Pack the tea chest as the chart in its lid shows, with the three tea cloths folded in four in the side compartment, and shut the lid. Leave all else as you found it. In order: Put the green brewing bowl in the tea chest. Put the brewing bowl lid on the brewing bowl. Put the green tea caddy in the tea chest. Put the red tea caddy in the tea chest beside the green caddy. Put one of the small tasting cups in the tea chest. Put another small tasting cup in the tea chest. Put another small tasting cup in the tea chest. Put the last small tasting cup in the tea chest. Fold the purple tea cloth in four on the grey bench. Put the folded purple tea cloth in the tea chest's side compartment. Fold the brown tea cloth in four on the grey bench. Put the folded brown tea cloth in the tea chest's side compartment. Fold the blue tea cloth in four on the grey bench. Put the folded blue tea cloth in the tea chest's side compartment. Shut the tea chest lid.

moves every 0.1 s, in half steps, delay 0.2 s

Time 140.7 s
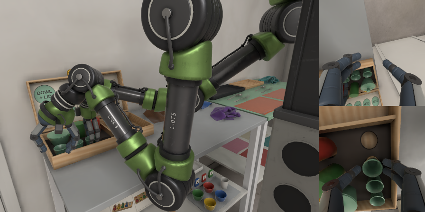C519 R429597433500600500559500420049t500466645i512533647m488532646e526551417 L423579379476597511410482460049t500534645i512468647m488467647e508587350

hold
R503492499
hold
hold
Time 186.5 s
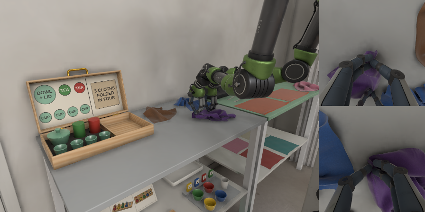C519 R575607542500600500558500419000t500492647i512511647m488507648e654539477 L550600511500600500428500569000t500504645i512494646m488493647e579540414

Rt500519491i500486495m500486493
R503504499t500526485i500481491m500481489
Ri500482492
hold
R502506497
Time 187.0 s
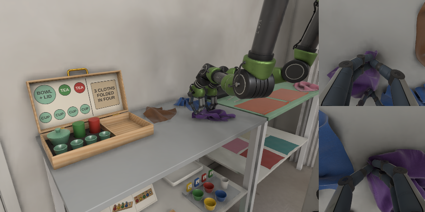C519 R575607542500600500558500419000t500493646i512509646m488506647e654539477 L550600511500600500428500569000t500504645i512494646m488493647e579540414

hold
hold
R504504498
hold
hold
R504506498
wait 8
R507482493501502498500 L492490505500502500500
R510460487501504498500 L485480509500506500500
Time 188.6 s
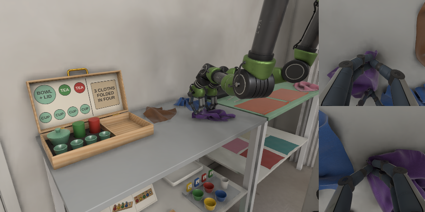C519 R575607542499600500558500419000t500494646i512509646m488506647e654539477 L550600511500600500428500569000t500504645i512494646m488493647e579540414

R512438484501506498500 L481472512500508500500
R512428484 L481466507500508500500
R507424485501504498500 L483454504
R504424486 L483444501
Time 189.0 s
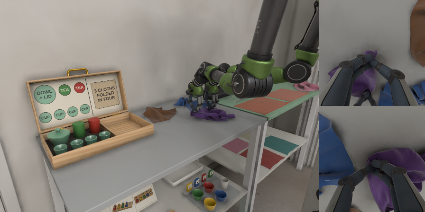C519 R577600540500600500556500417000t500494645i512508646m488506647e657540475 L547597513500600500430500572000t500504645i512494646m488493647e578539415

R498424487 L484434499
R495424490 L486430496
R492424490498500499500 L488426493
R492424490 L489426491
